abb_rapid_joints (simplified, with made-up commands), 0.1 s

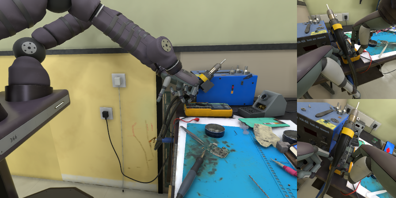R joints -53 72 -35 77 -8 15 59, 714 139 230, 3 20 -98, 99 -14 0, 0, tips 15 30 139, 15 52 140, 6 38 65, -9 37 57, -23 36 52. L joints 31 45 28 91 14 20 -32, 664 198 213, -8 -54 -84, -99 17 -2, 82, tips 15 25 137, 15 -109 141, 7 -35 80, -9 -32 70, -22 -31 62. Torso joints 493. Camera 555 -568 477, 0 95 -32, 100 -1 -3
T_ROB_R: MoveAbsJ [-53.0,71.7,-35.3,76.9,-8.4,15.1,59.2], v10, fine, tool0;
T_ROB_R: g_MoveTo 0.0;
T_ROB_R: Set_thumb [14.9,30.2,139.0];
T_ROB_R: Set_index [14.7,51.7,140.0];
T_ROB_R: Set_middle [6.5,37.9,65.3];
T_ROB_R: Set_ring [-9.3,36.6,57.5];
T_ROB_R: Set_little [-23.2,35.5,51.7];
T_ROB_L: MoveAbsJ [31.5,44.7,28.2,91.3,13.7,19.9,-32.3], v10, fine, tool0;
T_ROB_L: g_MoveTo 81.7;
T_ROB_L: Set_thumb [15.1,24.7,137.3];
T_ROB_L: Set_index [15.1,-109.4,140.8];
T_ROB_L: Set_middle [6.6,-34.6,79.9];
T_ROB_L: Set_ring [-8.7,-31.9,70.4];
T_ROB_L: Set_little [-21.9,-31.4,62.5];
Set_torso [493.5];

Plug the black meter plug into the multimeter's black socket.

T_ROB_R: MoveAbsJ [-50.7,73.0,-34.3,73.0,-9.1,16.6,59.0], v200, fine, tool0;
T_ROB_R: Set_thumb [15.1,44.9,134.3];
T_ROB_R: Set_index [17.1,37.7,134.6];
T_ROB_R: Set_middle [6.4,37.9,65.3];
T_ROB_R: Set_little [-23.2,35.5,51.6];
T_ROB_L: MoveAbsJ [30.5,44.8,27.1,90.9,13.3,20.4,-31.2], v50, fine, tool0;
T_ROB_L: g_MoveTo 82.6;
T_ROB_L: Set_thumb [15.0,24.4,137.4];
T_ROB_L: Set_index [12.5,-111.1,139.9];
T_ROB_L: Set_middle [6.6,-34.6,79.8];
T_ROB_L: Set_ring [-8.7,-31.9,70.3];
T_ROB_L: Set_little [-21.9,-31.4,62.4];
